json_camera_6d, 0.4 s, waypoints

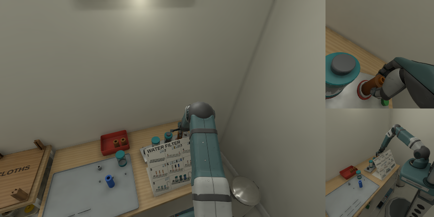R 130 187 1094, 0 77 64, 3 -64 77, 30, tips 15 23 124, 21 69 126, 4 68 125. Base. Camera 940, 0 -78 -62
{"arm": {"position": [0.130, 0.187, 1.094], "rotation": [-1.000, -0.018, 0.022, 0.029, -0.637, 0.770], "gripper": 0.030, "thumb": [0.015, 0.023, 0.124], "index": [0.021, 0.069, 0.126], "middle": [0.004, 0.068, 0.125]}, "base": [0.000, 0.000, 0.000]}

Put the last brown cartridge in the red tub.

{"arm": {"position": [0.130, 0.153, 1.067], "rotation": [-1.000, -0.019, 0.021, 0.028, -0.637, 0.770], "gripper": 0.015, "thumb": [0.017, 0.038, 0.121], "index": [0.021, 0.058, 0.124], "middle": [0.004, 0.063, 0.124]}, "base": [0.000, 0.000, 0.000]}
